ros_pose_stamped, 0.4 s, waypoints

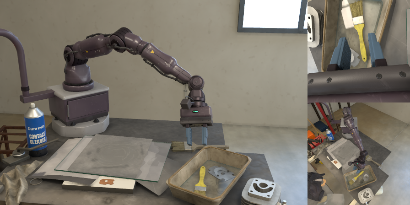R 616 85 140, 44 -36 -82, -76 -64 -13, 34. Camera 1300 -621 616, -74 58 -34, 62 79 0
pose: {position: {x: 0.6163, y: 0.0853, z: 0.1398}, orientation: {x: 0.857, y: -0.421, z: 0.290, w: 0.068}}
gripper: {position: 0.0341}

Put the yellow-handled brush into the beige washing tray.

pose: {position: {x: 0.5841, y: 0.0793, z: 0.1764}, orientation: {x: 0.858, y: -0.421, z: 0.286, w: 0.072}}
